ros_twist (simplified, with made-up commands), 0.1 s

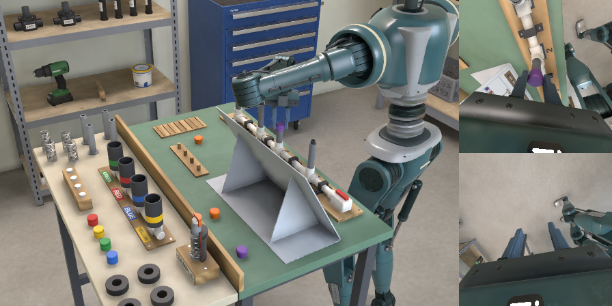R 269 -379 151, -1 0 -100, -96 27 1, 50. L 303 232 128, -14 15 -98, -70 -71 -1, 30. Base. Camera -743 1464 997, 62 -59 -52, -69 -73 1

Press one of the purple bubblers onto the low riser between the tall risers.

right_twist: {linear: {x: 0.000, y: 0.000, z: 0.000}, angular: {x: 0.00, y: 0.00, z: 0.00}}
right_gripper: {position: 0.050}
left_twist: {linear: {x: 0.002, y: -0.003, z: 0.009}, angular: {x: 0.00, y: 0.00, z: 0.00}}
left_gripper: {position: 0.000}
cmd_vel: {linear: {x: 0.000, y: 0.000}, angular: {z: 0.00}}
